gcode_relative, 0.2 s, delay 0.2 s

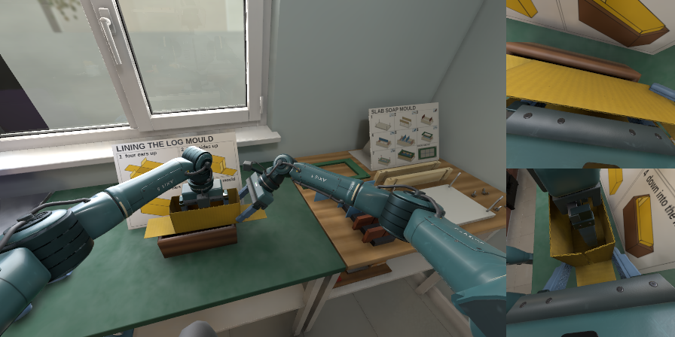R 551 -78 930, 2 71 -71, 100 -2 0, 72. L 559 21 920, 0 1 -100, -1 -100 -1, 110. Base. Camera 114 -21 1411, 78 -19 -59, -24 -97 0

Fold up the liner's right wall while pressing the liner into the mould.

T1 G91 G1 X0.2 Y0.9 Z0.5 A-1.9 B-0.1 C0.0 S70.8
T2 G91 G1 X-0.3 Y0.0 Z-2.4 A-1.9 B0.1 C0.0 S109.6
